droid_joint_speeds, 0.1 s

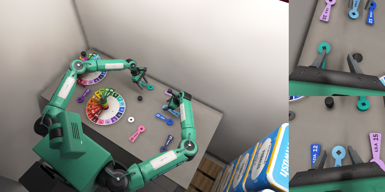R joints 82 30 -90 63 -62 72 -77, 722 -139 55, -11 53 -84, 98 22 1, 64. L joints 98 22 -118 62 -40 53 -65, 761 88 82, 5 -54 -84, -100 -10 0, 64. Torso joints 623. Base. Camera 14 -452 1371, 43 31 -84, 58 -81 -1

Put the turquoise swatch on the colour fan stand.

[0.00, 0.00, 0.00, 0.00, 0.00, 0.00, 0.00, 0.42, -0.22, -0.36, 0.00, -0.62, 0.03, 0.02, 0.19, 0.42, 0.000, 0.000, 0.000, 0.00]
